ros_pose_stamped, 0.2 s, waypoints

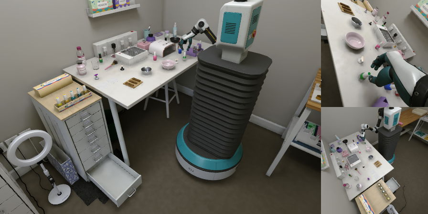R 435 -198 847, 4 3 -100, 77 64 5, 24, tips 15 27 125, 24 66 125, 7 66 125, -10 40 66, -21 39 60. Base. Camera -351 1149 1456, 48 -62 -62, -79 -61 1
pose: {position: {x: 0.4346, y: -0.1981, z: 0.8471}, orientation: {x: 0.423, y: 0.906, z: 0.023, w: 0.012}}
gripper: {position: 0.0235}
thumb: {thumb_x: 0.0148, thumb_y: 0.0275, thumb_z: 0.1246}
index: {index_x: 0.0237, index_y: 0.0661, index_z: 0.1252}
middle: {middle_x: 0.0065, middle_y: 0.0659, middle_z: 0.1251}
ring: {ring_x: -0.0100, ring_y: 0.0400, ring_z: 0.0659}
little: {little_x: -0.0210, little_y: 0.0387, little_z: 0.0599}
base: {forward: 0.0000, left: 0.0000, turn_left: 0.000}

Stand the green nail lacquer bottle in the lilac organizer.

pose: {position: {x: 0.4352, y: -0.1978, z: 0.8472}, orientation: {x: 0.425, y: 0.905, z: 0.022, w: 0.012}}
gripper: {position: 0.0236}
thumb: {thumb_x: 0.0149, thumb_y: 0.0276, thumb_z: 0.1246}
index: {index_x: 0.0237, index_y: 0.0659, index_z: 0.1252}
middle: {middle_x: 0.0065, middle_y: 0.0658, middle_z: 0.1251}
ring: {ring_x: -0.0101, ring_y: 0.0402, ring_z: 0.0661}
little: {little_x: -0.0215, little_y: 0.0396, little_z: 0.0589}
base: {forward: -0.0001, left: -0.0001, turn_left: -0.001}
